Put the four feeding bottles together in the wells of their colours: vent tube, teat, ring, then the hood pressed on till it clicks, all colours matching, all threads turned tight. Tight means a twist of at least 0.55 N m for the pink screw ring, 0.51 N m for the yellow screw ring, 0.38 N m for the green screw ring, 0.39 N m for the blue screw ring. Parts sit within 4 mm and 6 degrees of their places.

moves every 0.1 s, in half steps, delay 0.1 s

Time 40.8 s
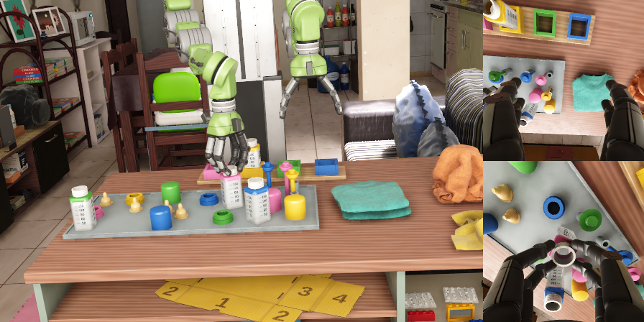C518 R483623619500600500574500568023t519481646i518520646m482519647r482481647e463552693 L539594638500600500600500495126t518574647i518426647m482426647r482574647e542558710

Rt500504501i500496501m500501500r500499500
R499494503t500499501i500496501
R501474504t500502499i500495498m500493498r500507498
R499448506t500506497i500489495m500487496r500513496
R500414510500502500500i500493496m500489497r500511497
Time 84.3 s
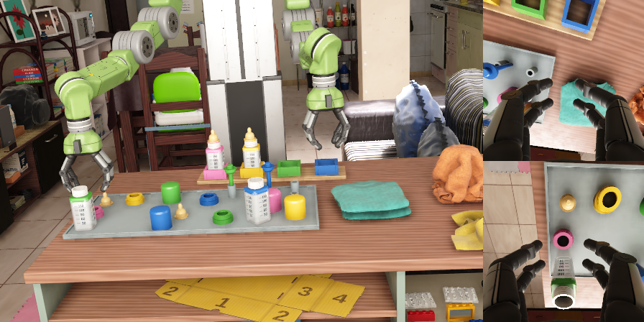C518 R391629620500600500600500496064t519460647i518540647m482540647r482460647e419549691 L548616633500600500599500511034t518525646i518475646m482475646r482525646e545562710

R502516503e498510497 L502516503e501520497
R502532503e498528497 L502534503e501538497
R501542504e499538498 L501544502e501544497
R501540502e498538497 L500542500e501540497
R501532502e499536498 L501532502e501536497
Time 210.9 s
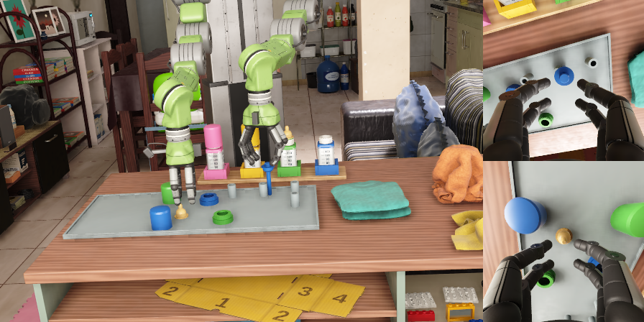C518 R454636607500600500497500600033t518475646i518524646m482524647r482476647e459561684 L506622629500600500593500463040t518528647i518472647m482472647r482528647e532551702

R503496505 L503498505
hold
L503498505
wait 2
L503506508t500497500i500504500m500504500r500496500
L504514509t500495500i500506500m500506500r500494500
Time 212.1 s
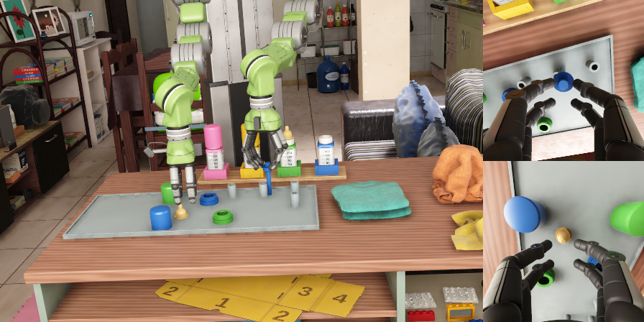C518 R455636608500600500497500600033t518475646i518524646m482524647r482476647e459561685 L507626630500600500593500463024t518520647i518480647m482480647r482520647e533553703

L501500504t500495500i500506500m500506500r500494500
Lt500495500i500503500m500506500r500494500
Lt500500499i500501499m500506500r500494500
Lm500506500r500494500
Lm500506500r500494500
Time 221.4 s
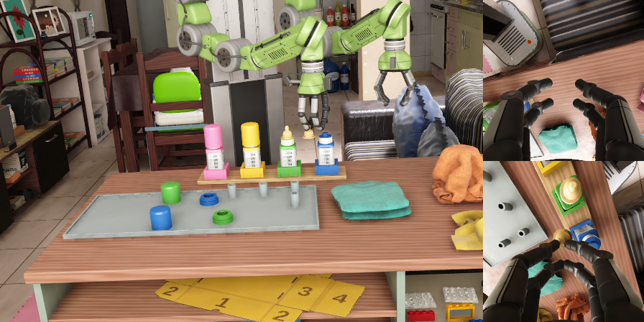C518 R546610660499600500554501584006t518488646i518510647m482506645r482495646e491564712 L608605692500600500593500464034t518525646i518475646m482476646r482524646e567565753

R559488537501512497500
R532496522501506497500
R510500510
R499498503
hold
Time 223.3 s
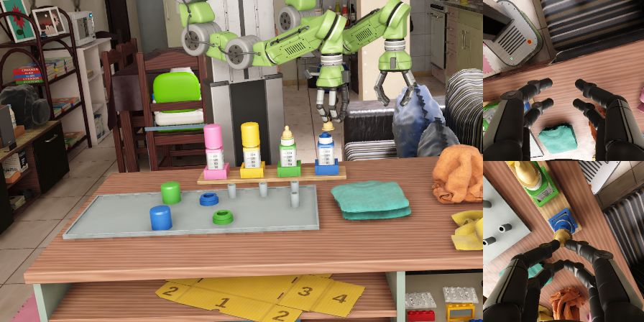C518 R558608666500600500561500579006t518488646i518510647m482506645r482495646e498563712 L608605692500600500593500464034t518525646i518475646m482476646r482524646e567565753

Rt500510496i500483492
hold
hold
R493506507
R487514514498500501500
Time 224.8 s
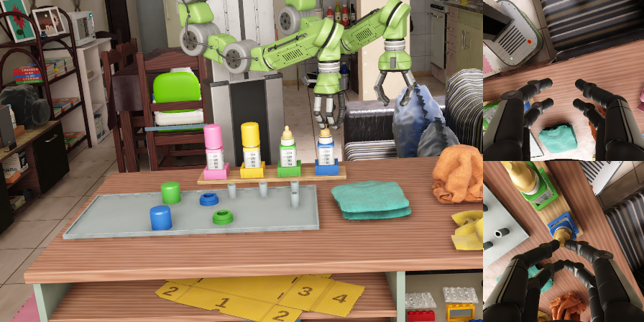C518 R556613668499600500561501579006t518488647i518510646m482506645r482495646e496566714 L608604691500600500593500464034t518525646i518475646m482476646r482524646e568564752

R497498499500498500500t500499500i500501500m500501500r500499500 L546476429
R499496498t500498500i500501500m500502500r500498500 L548474428
R497490499500498500500t500498500i500502500m500502500r500498500 L542474437
R496470501500496500500t500494500i500506500m500507500r500493500 L527480455
R485454493500490500500t500490499i500511499m500514500r500486500 L513486476
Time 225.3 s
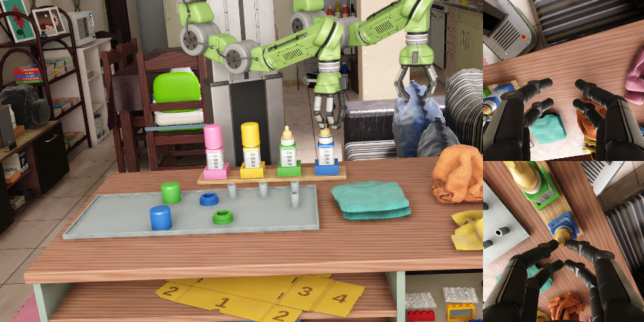C518 R556612668499600500560501580011t518485647i518512647m482508646r482492646e496566714 L620599673499600501593501464034t518525646i518475646m482476646r482524646e579556735

R456462465500472500500t500486500i500516500m500519501r500481501 L504492492
R425482433502452499500t500483500i500518500m500521501r500479501
R410508419502442499500t500483500i500519500m500520500r500479500
R408528416500440500500t500489500m500514500
R409534417498440501500t500495500
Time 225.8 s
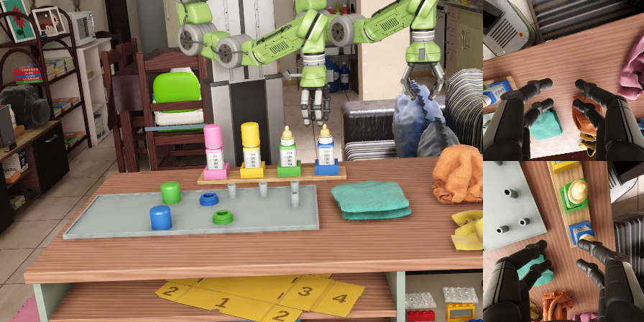C518 R543606656500600500531500595051t518465647i518532647m482532647r482468647e491561710 L622597670500600500593500464034t518525646i518475646m482476646r482524646e581555732

R411534420498440501500
R411534420498440501500r500499500
R413534419497440499500
R412534418497440499500
R410534419498440501500
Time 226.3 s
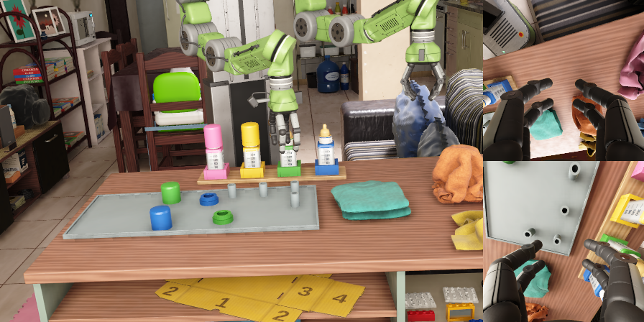C518 R519616633500600500476500597064t518460647i518540646m482539647r482460646e482561701 L622597670500600500593500464034t518525646i518475646m482476646r482524646e581555732

R410534419498440501500
R412534418497440499500
R412534418497440499500
R413532419497440499500e473464426
R418530423497442499500e473464426
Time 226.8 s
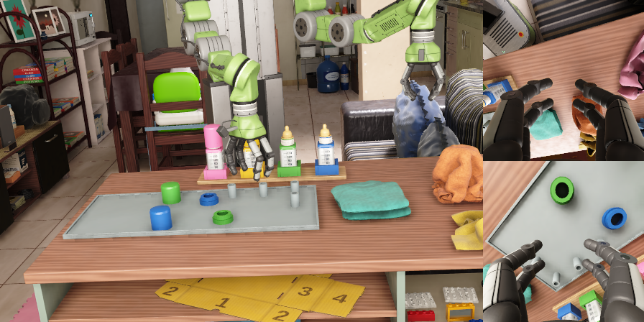C518 R494626611500600501428500569064t518460647i518540646m482539647r482460646e475557686 L622597670500600500593500464034t518525646i518475646m482476646r482524646e581555732

R426526432497450499500
R447518452498464501500
R470506470498478501500
R488504489497490499500
R497498499
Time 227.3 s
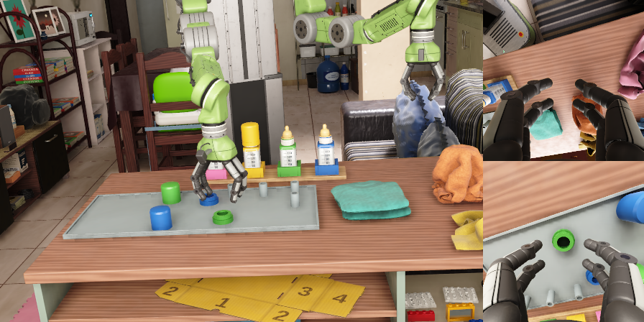C518 R477633595500600501407500536064t518460647i518540646m482539647r482460646e469548669 L621597669500600500593500464034t518525646i518475646m482476646r482524646e581555732

R501496504498500501500
hold
hold
R499500503
Re499520506
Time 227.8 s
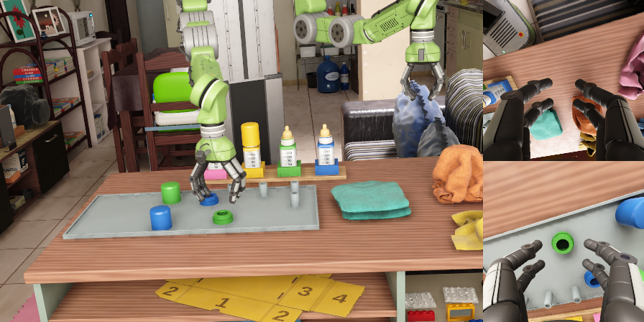C518 R477633595500600500406500535064t518460647i518540646m482539647r482460646e469548669 L622597670500600500593500464034t518525646i518475646m482476646r482524646e581555732

hold
L499500503
hold
hold
hold
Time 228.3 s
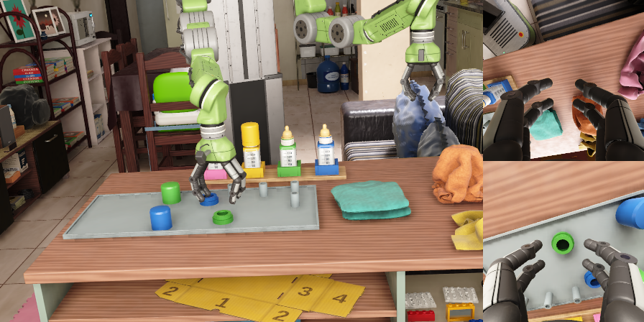C518 R477633595500600500406500535064t518460647i518540646m482539647r482460646e469550669 L622597670500600500593500464034t518525646i518475646m482476646r482524646e581555732

R499502503 L499504503
R498514504e500526500 L499516503e502512499
R499528506e499542503 L499530503e502528499
R499536506e500540500 L498534501e502536499
R501524502e502524496 L498524501e502528496
R499512503e501510497 L498512501
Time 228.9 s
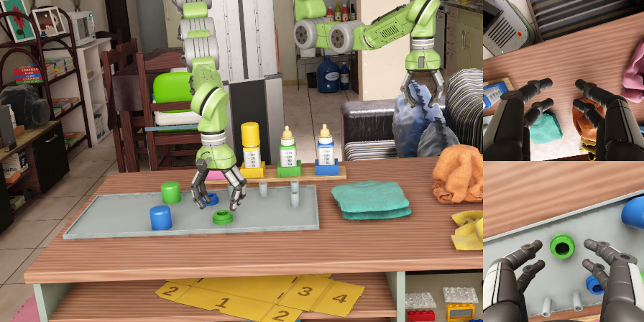C518 R477638595500600500406500535064t518460647i518540646m482539647r482460646e469557670 L622603670500600500593500464034t518525646i518475646m482476646r482524646e581561732

R499500503e501498497
Re501496497
hold
hold
R502510506t500503500i500497500m500497500r500503500
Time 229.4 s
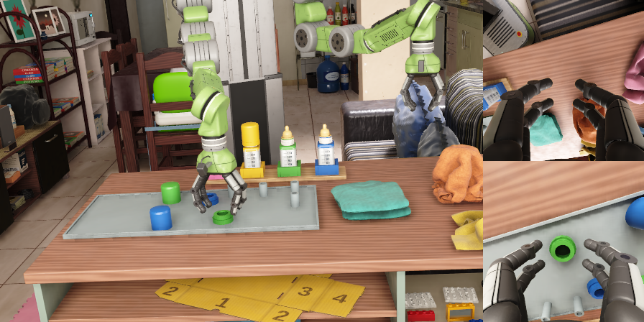C518 R477640595500600500406500535064t518460647i518540646m482539647r482460646e469558670 L622605670500600500593500464034t518525646i518475646m482476646r482524646e581562732

R503522508t500505500i500495500m500495500r500505500
R503524508t500505500 L499498503
R501520504t500505500i500495500m500495500r500505500
R501514504t500505500i500495500m500495500r500505500
R499508503t500505500i500495500m500495500r500505500
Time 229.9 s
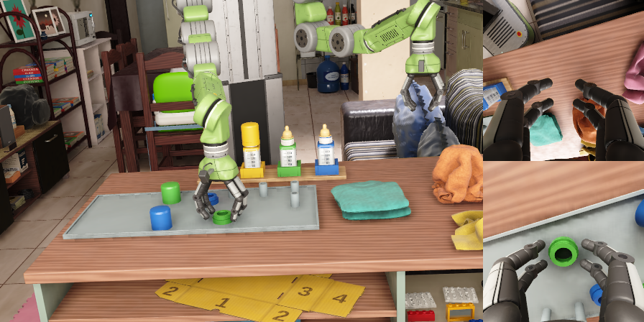C518 R477645596500600500406500535054t518465647i518535646m482535647r482465646e469560669 L622605670500600500593500464034t518525646i518475646m482476646r482524646e581562732

Rt500506500i500495500m500495500r500505500
Rt500506500i500495500m500495500r500505500
Rt500506500i500495500m500495500r500505500
Rt500506500i500495500m500495500r500505500
Rt500506500i500495500m500495500r500505500
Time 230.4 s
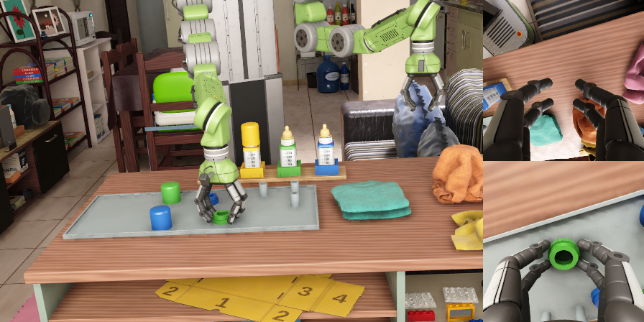C518 R478646595500600500406500535038t518474647i518528646m482528647r482472646e469559669 L622605670500600500593500464034t518525646i518475646m482476646r482524646e581562732

R499498506t500501499i500501500m500499500r500505500
Rt500506498i500493498m500492498r500507498
R499494506t500511496i500484495m500484495r500513496
R499474506t500513496i500481495m500480494r500516495
R500446507500498500500t500510497i500485496m500485495r500512496
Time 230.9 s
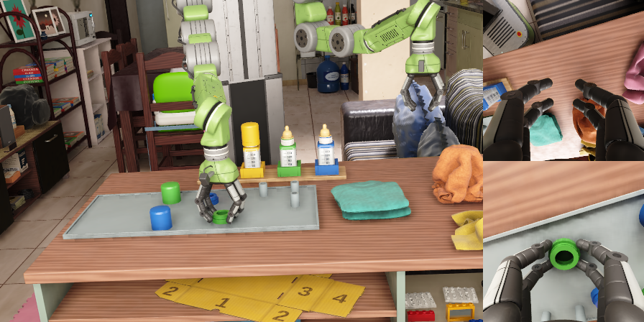C518 R478646596500600500406500534034t519476647i518527646m482526647r482475646e469560669 L622605670500600500593500464034t518525646i518475646m482476646r482524646e581562732

R502414513500494500500t500511497i500485496m500485496r500514496
R505390525500490500500t500513496i500483495m500483495r500516495
R512384543500484500500t500514495i500481494m500481494r500518494
R519394562501474502500t499515495i500480494m500480494r500519494
R527418586503464501500
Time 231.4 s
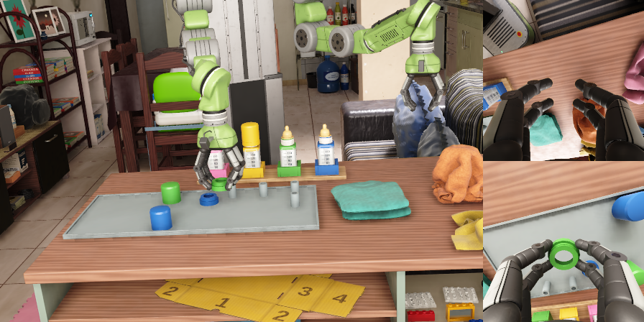C518 R479623601500600499404500527033t519477647i518526646m482525646r482475646e469558678 L622605670500600500593500464034t518525646i518475646m482476646r482524646e581562732

R538442605503456501500
R545468615503450501500
R552484617503448501500
R556492617504446499500
R561494613504446499500
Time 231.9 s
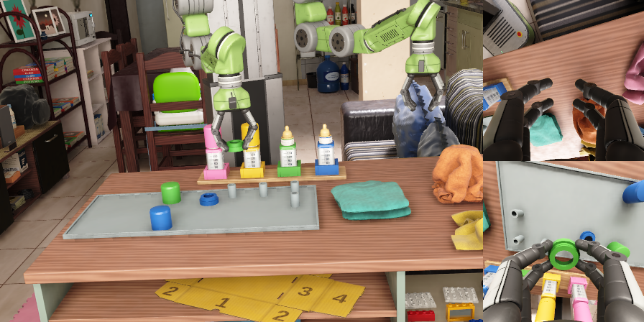C518 R490609627500600498401500487033t519477646i518526646m482525646r482476646e471559703 L622605670500600501593500464034t518525646i518475646m482476646r482524646e581562732

R565496611503446501500
R569496608503448501500
R574496607503448501500
R578496602503448501500
R576498593503450501500
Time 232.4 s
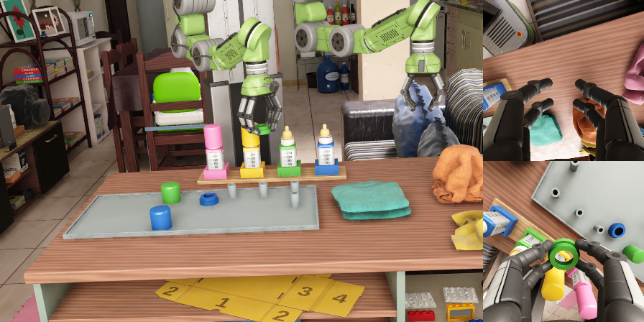C518 R509607656500600499419499442033t519477646i518526646m482525646r482476646e472564722 L622605670500600501593500464034t518525646i518475646m482476646r482524646e581562732

R570500583503454501500
R551502560503466501500
R531506534502480499500
R514504517
R502502506502498499500
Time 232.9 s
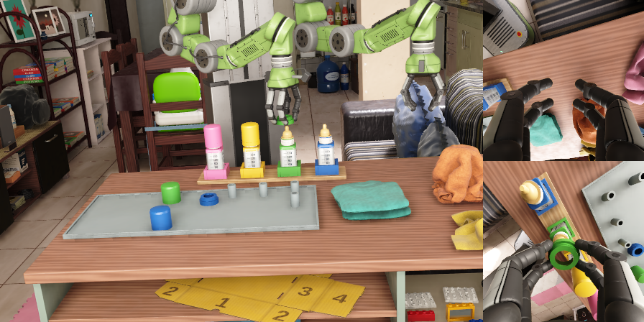C518 R525607674500600499444499417033t519477646i518526646m482525646r482476646e473566728 L622605670500600500593500464034t518525646i518475646m482476646r482524646e581562732

hold
R498498501502500499500
Re505520497
hold
hold
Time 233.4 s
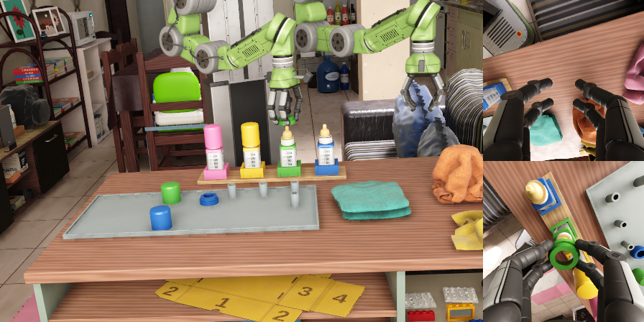C518 R525608675500600500444500417033t519477646i518526646m482525646r482476646e474567728 L622605670500600500593500464034t518525646i518475646m482476646r482524646e581562732

hold
hold
R498526501
R498550501
R498552501
R497542502
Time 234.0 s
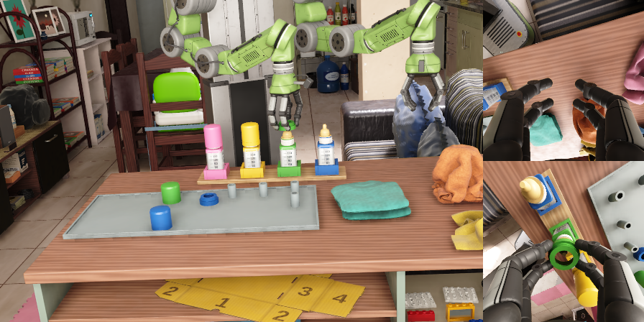C518 R525613675500600501445500417033t519477646i518526646m482525646r482476646e474571728 L622605670500600500593500464034t518525646i518475646m482476646r482524646e581562732

R498534504e495508506
R498522501499504498500e496500505
R498512501499522498500
R497504502500546500500
R497504502501576502500
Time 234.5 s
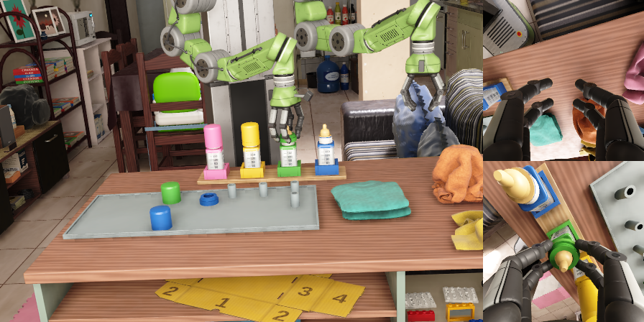C518 R525621675501600500439500421033t518477646i518525646m482525646r482476646e473574729 L622605670500600500593500464034t518525646i518475646m482476646r482524646e581562732

R498504501500600500500
R498504501500608500500
R497504502500610500500
R497504502500612500500
R497504502500610500500
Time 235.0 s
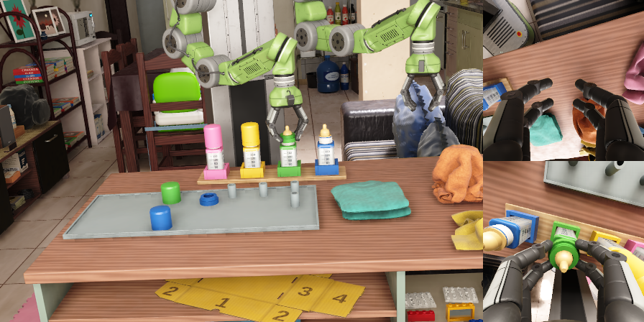C518 R525621674500600500400500495033t518477646i518525646m482525646r482476646e473578728 L622605670500600500593500464034t518525646i518475646m482476646r482524646e581562732

R497504502500610500500
R497504502500610500500e505506497
R497504502503612501500e503500498
R497504502502612499500e503500498
R497504502500610500500e502502499
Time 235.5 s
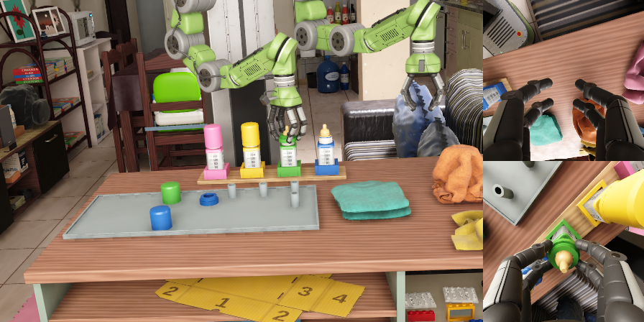C518 R525621674500600500444500583033t518477646i518525646m482525646r482476646e474581728 L622605670500600500593500464034t518525646i518475646m482476646r482524646e581562732

R497504502500610500500e502500499
R497504502500610500500e502502499
R497504502500612500500e502504499
R497504502501612502500e503504498
R497504502501610502500e503504498
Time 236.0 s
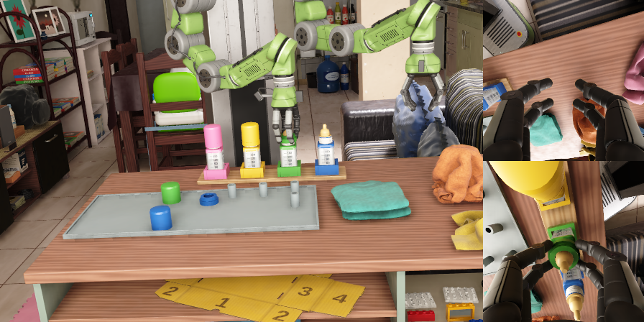C518 R525621674500600500542500591033t518477646i518526646m482525646r482476646e474581728 L622605670500600500593500464034t518525646i518475646m482476646r482524646e581562732

R497504502500610500500e500502500
R497504502500612500500t500514496m500480493e500502500
R497504502500612500500e500502500
R497504502500610500500e500502500
R497504502500610500500e500502500
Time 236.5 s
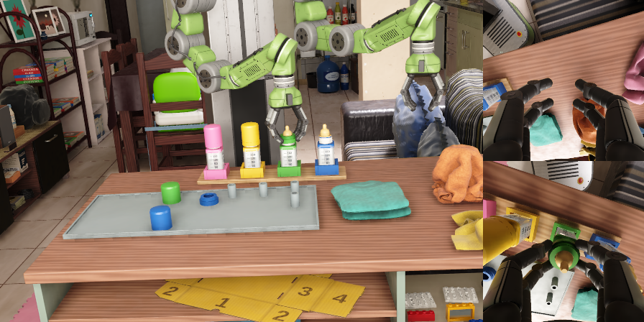C518 R525621674500600500599500511033t519477647i518525646m482525646r482476646e474582728 L622605670500600500593500464034t518525646i518475646m482476646r482524646e581562732

R497504502500610500500e500502500
R497504502500610500500e500502500
R497506502500610500500e500502500
R497504502500608500500e500504500
R497504502500600500500
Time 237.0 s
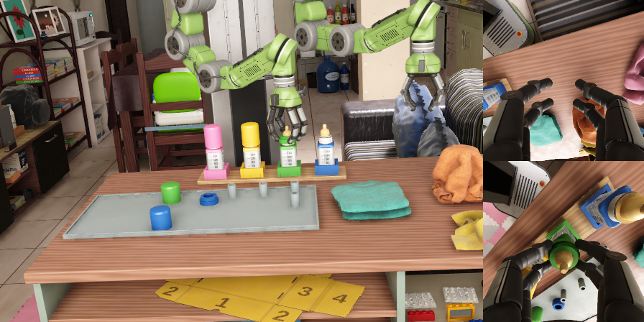C518 R525622675500600500562500421033t519477647i518525646m482525646r482476646e474582728 L622605670500600500593500464034t518525646i518475646m482476646r482524646e581562732

R498504501500580500500
R497504502500556500500
R497504502500530500500
hold
hold
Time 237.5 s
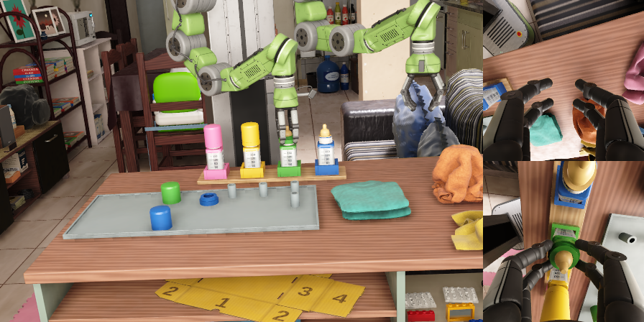C518 R525622675500600500504500400033t519477647i518525646m482525646r482476646e474584727 L622605670500600500593500464034t518525646i518475646m482476646r482524646e581562732

R498500501
hold
hold
hold
R498498501
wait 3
R498500501t499513496i501481494m501481494r501518494
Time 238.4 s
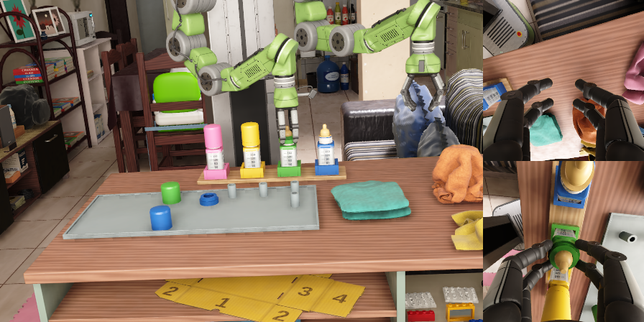C518 R525622675500600500503500400033t519477647i518525646m482525646r482476646e475584727 L622605670500600500593500464034t518525646i518475646m482476646r482524646e581562732

R497502502t500506499i500491498m500491498r500509498
R497504502t500499500i500500501m500500501r500500501
Ri500501500m500501500r500499500
R497506502500496500500t500499500i500501500m500501500r500499500
R497506502500476500500t500498499i500502499m500502499r500498499
R497504502500452500500t500497500i500503500m500503500r500497500
R497502502500424500500t500490500i500509500m500509500r500491500
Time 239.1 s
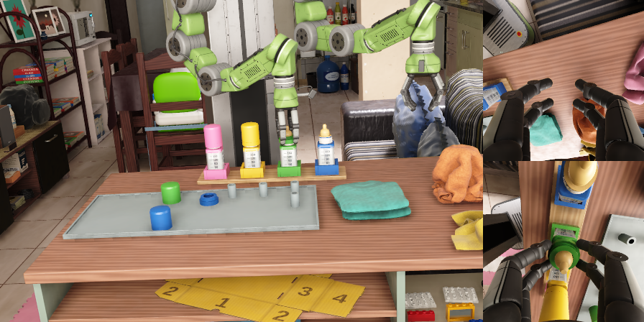C518 R525622675500600500510500401037t519475647i518528646m482527646r482473646e474584727 L622605670500600500593500464034t518525646i518475646m482476646r482524646e581562732

R498500501500402500500r500493500
R499498503500392500500t500494500i500505500m500504500r500495500
R499498503500392500500t499499500i500500501r500499500
R498498501500392500500i500498500
R497500499500392500500
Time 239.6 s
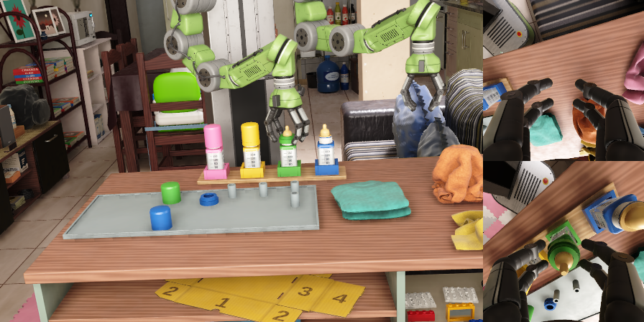C518 R525622675500600500583500444054t519465647i518536647m482535646r482466646e473580728 L622605670500600500593500464034t518525646i518475646m482476646r482524646e581562732

R498500501500392500500
R498498501500392500500
R498498501500390500500
R498498501500392500500
R497498502500392500500
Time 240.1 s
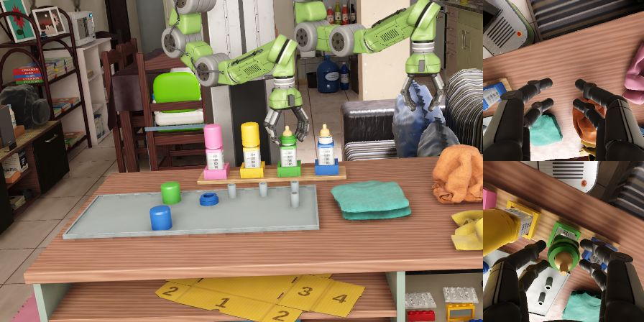C518 R525622675500600500591500542052t518466647i518534646m482534646r482466646e473576729 L622605670500600500593500464034t518525646i518475646m482476646r482524646e581562732

R498498501500392500500
R498498501500392500500
R498500501500392500500e500494500
R498498501499392498500e500502500
R498498501500390500500e502504499
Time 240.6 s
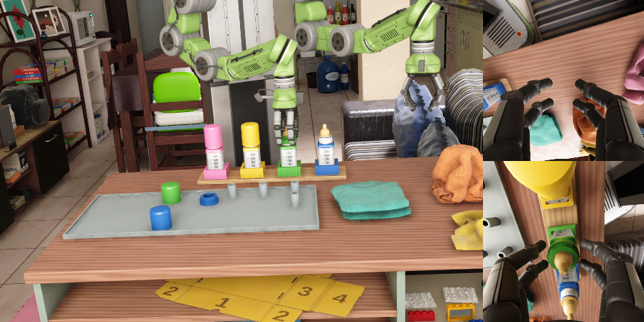C518 R525622675499600500512500599052t518466647i518534646m482534646r482466646e472572729 L622605670500600500593500464034t518525646i518475646m482476646r482524646e581562732

R498498501500390500500
R498500501500392500500
R497500502500392500500
R497498502500392500500
R498498501499392498500
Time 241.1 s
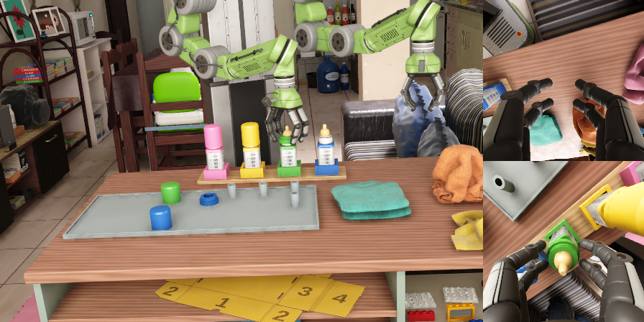C518 R525622675499600500422499562052t518466647i518534646m482534646r482466646e472570730 L622605670500600500593500464034t518525646i518475646m482476646r482524646e581562732

R498500501499392498500
R498498501500392500500
R498498501500392500500
R498498501500398500500
R498500501500408500500
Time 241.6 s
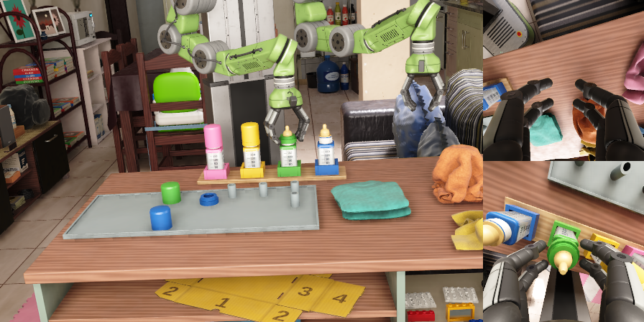C518 R525622674500600500406500466052t518466647i518534646m482534646r482466646e472566730 L622605670500600500593500464034t518525646i518475646m482476646r482524646e581562732

R498500501500426500500
R497500502500446500500
R497498502500472500500
R498498501
hold
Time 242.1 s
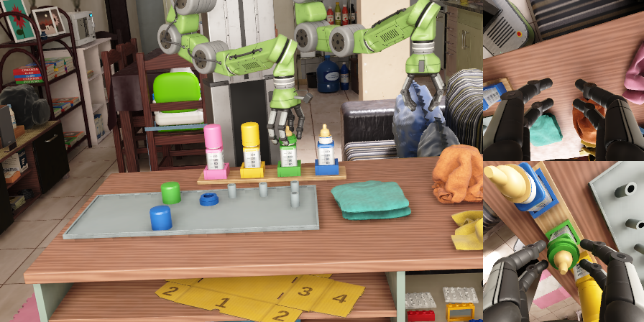C518 R525622675500600500441500419052t518466647i518534646m482534646r482466646e472567730 L622605670500600500593500464034t518525646i518475646m482476646r482524646e581562732

R498500501500500500500
hold
Rt500503500i500497500m500497500r500503500
Rt500509500i500492500m500492500r500508500e502508499
R498498501500502500500t500512500i500488500m500488500r500512500
Rt500508500i500492500m500492500r500508500
Rt500504498i500494498m500494498r500506498
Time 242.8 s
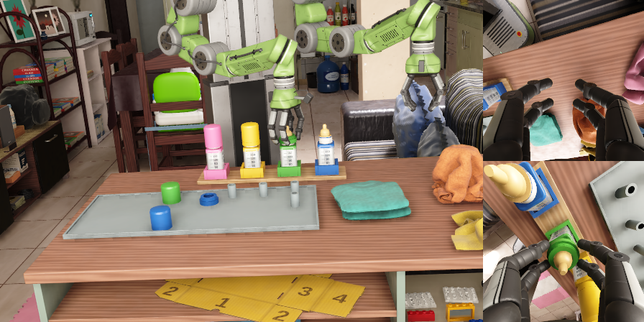C518 R525622674500600500441500419039t518473647i518528647m482528646r482472646e472568730 L622605670500600500593500464034t518525646i518475646m482476646r482524646e581563732

Rt500511495i500483494m500484494r500515495
R497500502499504498500t500514495i500480493m500481493r500517494
R497500502499522498500i500482494
R498498501500546500500t500513496m500483495
R498498501500574500500
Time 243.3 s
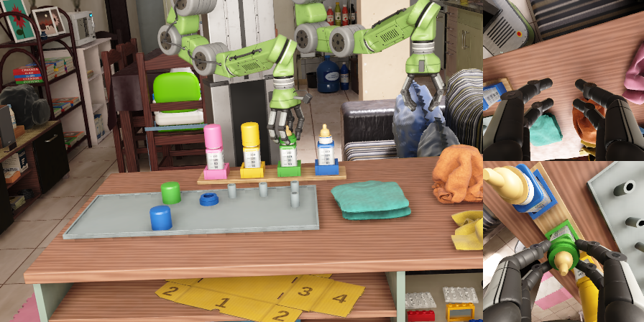C518 R525622674500600500436500424035t518474646i518525646m482525645r482476646e472568730 L622605670500600500593500464034t518525646i518475646m482476646r482524646e581563732

R498498501500596500500
R498500501500606500500t500514495i500481494m500482494r500517494
R498502501500608500500t500516495i500479493m500479493r500520493
R498508501500608500500t500518494i500476491m500476492r500523492
R498512501500608500500t500519493i500474490m500475491r500524491
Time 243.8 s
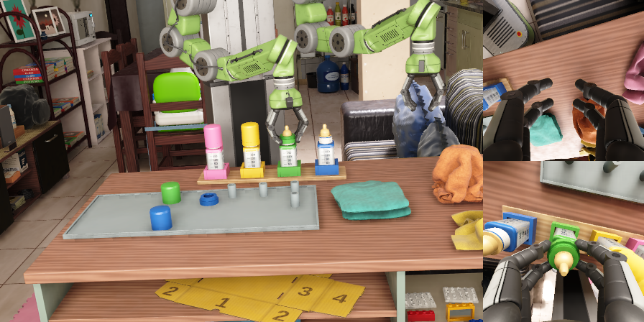C518 R525622674500600500400500499034t519475646i518525646m482525645r482476645e472573729 L622605670500600500593500464034t518525646i518475646m482476646r482524646e581563732

R497514502500606500500
R497518502500606500500
R497518502501608502500
R497516502501608502500
R495516503501606502500
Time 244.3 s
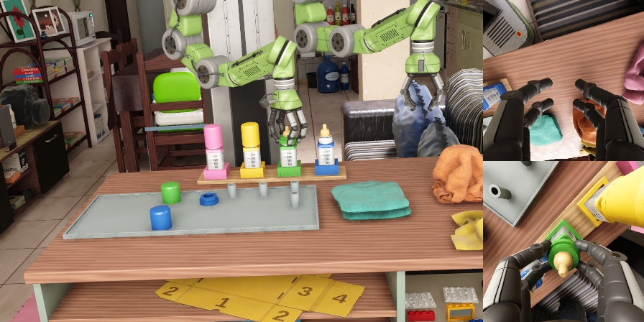C518 R525623674500600499446501584033t519475646i518525645m482524645r482477645e473579728 L622605670500600500593500464034t518525646i518475646m482476646r482524646e581563732

R495516503503606501500
R495518503503606501500
R495516503501602502500
R495516503501580502500
R496516505501556502500
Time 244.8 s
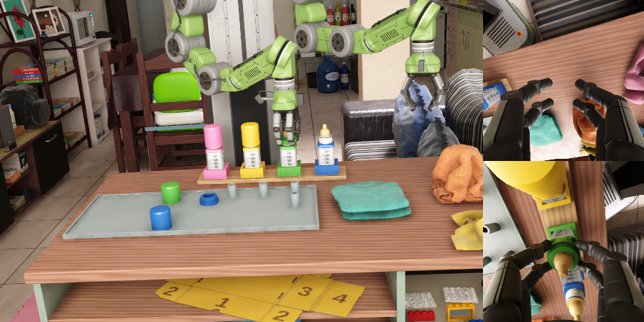C518 R525623674500600499540500592033t519475646i518525645m482524645r482477645e474584727 L622605670500600500593500464034t518525646i518475646m482476646r482524646e581563732

R496516505501544502500e497504502
R495516503503540501500e495500503
R495516503503540501500
R496516505501540502500
R496516505501540502500e499508503
